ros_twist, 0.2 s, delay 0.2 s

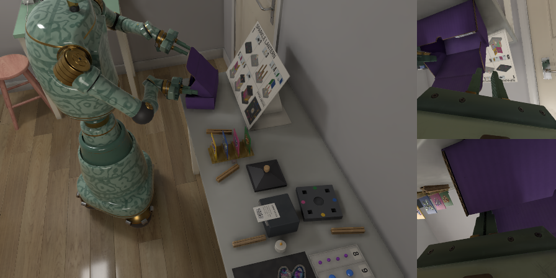R 502 -33 880, 97 -24 -11, 25 97 5, 2. L 479 189 959, 85 -33 -41, 48 81 34, 22. Base. Camera 484 -1363 1986, 3 68 -73, 99 -9 -4

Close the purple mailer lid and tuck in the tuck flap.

right_twist: {linear: {x: 0.000, y: 0.000, z: 0.000}, angular: {x: 0.00, y: 0.00, z: 0.00}}
right_gripper: {position: 0.000}
left_twist: {linear: {x: 0.008, y: 0.000, z: 0.114}, angular: {x: 0.55, y: 0.25, z: -0.41}}
left_gripper: {position: 0.022}
cmd_vel: {linear: {x: 0.000, y: 0.000}, angular: {z: 0.00}}
